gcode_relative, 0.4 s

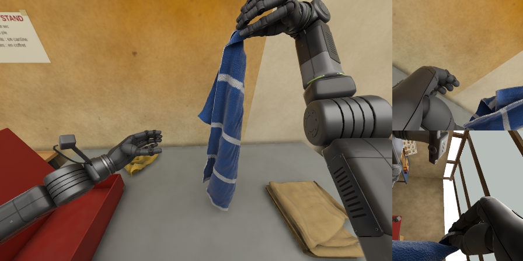R 460 -132 681, 8 94 -34, -86 23 45, 0, tips 14 40 125, 22 51 126, 4 51 127, -12 47 122, -28 49 109. L 448 102 391, 18 -98 0, -98 -18 0, 78, tips 15 0 124, 21 -93 125, 4 -93 125, -13 -94 122, -27 -94 108. Base. Head -3 29. Camera 96 -4 633, 86 -4 -50, -5 -100 0

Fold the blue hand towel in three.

T1 G91 G1 X-0.3 Y0.3 Z0.0
T2 G91 G1 X19.8 Y-13.0 Z27.5 A3.6 B0.4 C-2.8 S53.5
T2 M100 (thumb) 0.0 -14.2 0.0
T2 M100 (index) 0.1 13.3 0.2
T2 M100 (middle) 0.0 12.3 0.0
T2 M100 (ring) 0.0 11.2 0.0
T2 M100 (little) 0.2 13.7 2.0
